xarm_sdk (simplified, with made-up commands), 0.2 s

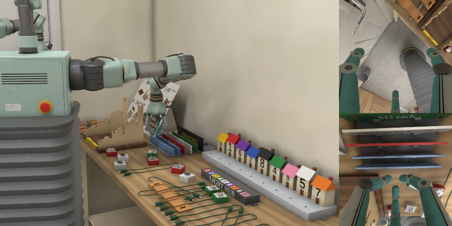R 419 -478 83, 2 -1 -100, -98 20 -2, 20, tips 0 -18 147, 16 9 146, -15 9 146. L 614 69 340, 0 0 -100, 0 -100 0, 142, tips 0 82 147, 71 -41 147, -71 -41 147. Base. Camera -1553 -318 666, 96 -11 -24, -11 -99 1
right.set_servo_cartesian([418.7, -478.5, 83.2, -178.9, -0.1, -101.5])
right.set_gripper_position(121)
right.move_thumb(0.0, -17.9, 146.6)
right.move_index(16.0, 9.1, 146.5)
right.move_middle(-15.5, 9.3, 146.5)
left.set_servo_cartesian([614.4, 69.3, 340.3, -179.9, 0.1, 0.0])
left.set_gripper_position(850)
left.move_thumb(0.0, 82.0, 146.6)
left.move_index(71.1, -41.0, 146.5)
left.move_middle(-71.1, -41.1, 146.5)
base.move(0.0, 0.0, 0.0)

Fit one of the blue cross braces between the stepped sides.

right.set_servo_cartesian([420.3, -503.0, 70.4, -179.7, -0.1, -100.1])
right.set_gripper_position(123)
right.move_thumb(0.0, -18.0, 146.6)
right.move_index(16.0, 8.9, 147.1)
right.move_middle(-15.3, 9.3, 146.5)
left.set_servo_cartesian([614.4, 69.3, 339.9, -179.9, 0.2, 0.0])
base.move(0.1, 0.1, 0.0)
